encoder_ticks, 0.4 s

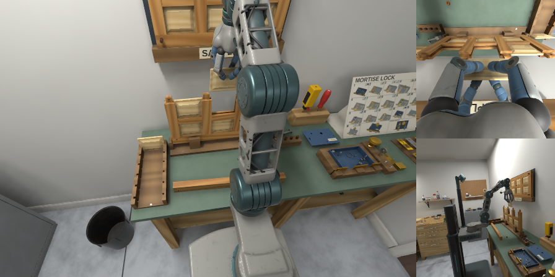R joints 2 -3 9 57 0 107 -43, 581 2 339, 12 0 -99, 72 69 9, 22, tips 0 -19 157, 20 0 156, 0 21 157, -22 0 157. Torso joints 555. Base. Head -9 49. Camera 18 152 655, 65 -10 -75, -15 -99 0
2070,2012,2152,2698,2050,3265,1563,22,0,-19,157,20,0,156,0,21,157,-22,0,157,555,0,0,2048,1951,2601

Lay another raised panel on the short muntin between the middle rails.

2073,2011,2198,2692,2058,3275,1553,7,0,-4,149,3,0,148,1,0,145,1,0,145,555,0,0,2048,1950,2601
